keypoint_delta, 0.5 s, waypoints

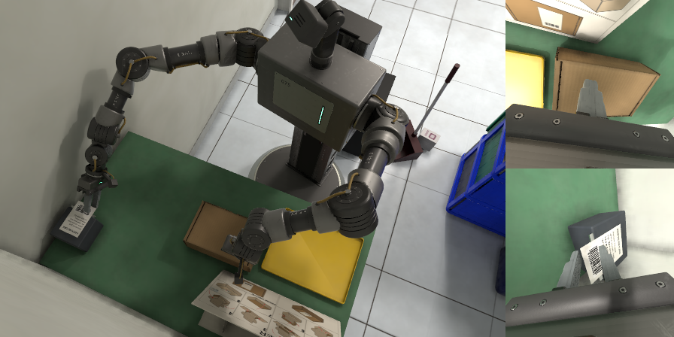R -575 1223 451, -29 71 -65, -28 -71 -65, 30. L -60 1176 277, -20 97 14, -90 -24 36, 0. Base. Camera 1310, -1 90 44, 100 1 0

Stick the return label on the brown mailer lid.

R495484486499499500499499500 L500500500500500499500500499 B500500500
